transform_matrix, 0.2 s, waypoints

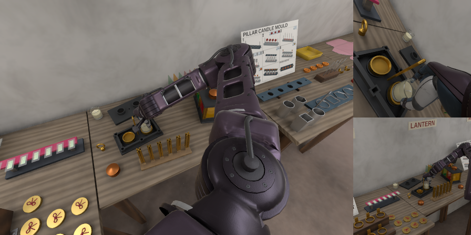R 440 -327 64, -3 -13 -99, 99 -17 -1, 26, tips 12 12 104, 13 63 105, 5 38 53, -9 35 47, -18 35 42. Base. Head -56 50. Camera 94 -67 586, 37 -53 -77, -82 -57 0
matrix: 0.163 0.986 -0.032 0.440 0.977 -0.166 -0.131 -0.327 -0.135 -0.010 -0.991 0.064; gripper: 0.026; thumb: 0.012 0.012 0.104; index: 0.013 0.063 0.105; middle: 0.005 0.038 0.053; ring: -0.009 0.035 0.047; little: -0.018 0.035 0.042
base: 0.000 0.000 0.000
head: -0.969 0.869

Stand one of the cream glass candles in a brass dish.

matrix: 0.163 0.986 -0.031 0.440 0.977 -0.166 -0.132 -0.327 -0.135 -0.009 -0.991 0.058; gripper: 0.011; thumb: 0.014 0.031 0.101; index: 0.015 0.045 0.101; ring: -0.009 0.036 0.047
